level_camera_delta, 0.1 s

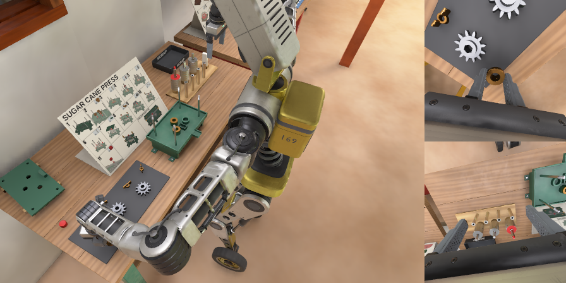R 48 669 1026, 0 100 0, -43 0 -90, 110. L -291 919 292, -1 100 0, 100 1 0, 32. Base. Camera 975, 4 79 61, 100 -5 0

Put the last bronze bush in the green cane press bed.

R500500500 L517476541501504500468 B500500500
